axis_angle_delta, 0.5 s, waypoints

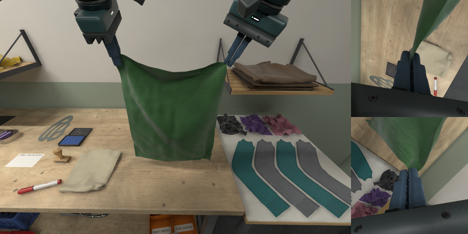R 517 -146 1110, 37 22 -90, 43 81 38, 2. L 515 153 1112, 38 0 -93, -93 1 -38, 2. Base. Head 0 34. Camera 118 0 1200, 83 0 -56, 0 -100 0

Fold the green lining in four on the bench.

right position: 3.7 -0.1 -0.2; rotation: -0.14 -0.36 0.92 16.9; gripper: 0.0
left position: 3.6 -0.1 -0.1; rotation: 0.12 0.91 -0.39 0.3; gripper: 0.0
base: 0.0 0.0 0.0
